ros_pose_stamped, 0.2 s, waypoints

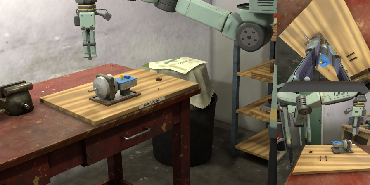R 749 304 194, 1 0 -100, 51 -86 0, 19. Base. Camera -143 1657 588, 43 -84 -33, -89 -45 -4
pose: {position: {x: 0.7489, y: 0.3037, z: 0.1942}, orientation: {x: 0.965, y: 0.264, z: 0.005, w: 0.001}}
gripper: {position: 0.0195}
base: {forward: 0.0000, left: 0.0000, turn_left: 0.000}

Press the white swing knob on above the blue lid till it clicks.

pose: {position: {x: 0.7064, y: 0.2851, z: 0.2244}, orientation: {x: 0.908, y: 0.419, z: 0.001, w: 0.001}}
gripper: {position: 0.0001}
base: {forward: 0.0000, left: 0.0001, turn_left: 0.000}
